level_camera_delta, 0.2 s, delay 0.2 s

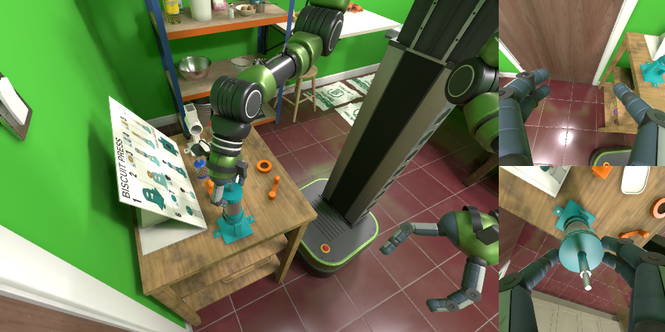R -41 463 323, 4 99 10, 43 -11 90, 50, tips 0 -35 145, 12 31 146, -12 32 147. L 287 420 118, -74 57 -35, -43 0 90, 82, tips 0 50 146, 12 -49 147, -12 -49 147. Base. Camera 662, 1 76 66, 100 -1 0

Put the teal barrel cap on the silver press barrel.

R500500499500460500504t500498500i500503500m500503500 L500500500500500500501t500500500i500500500m500500500 B500500500
